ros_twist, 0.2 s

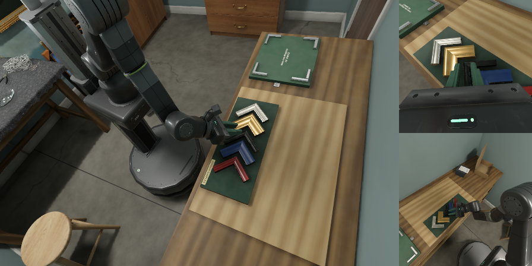R 611 36 939, 46 62 -63, 80 -60 0, 22. Base. Camera 833 -325 1599, -42 36 -83, 83 53 -19

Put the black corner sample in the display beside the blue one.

twist: {linear: {x: -0.042, y: -0.054, z: 0.127}, angular: {x: 0.00, y: 0.02, z: 0.00}}
gripper: {position: 0.062}
cmd_vel: {linear: {x: 0.000, y: 0.000}, angular: {z: 0.00}}
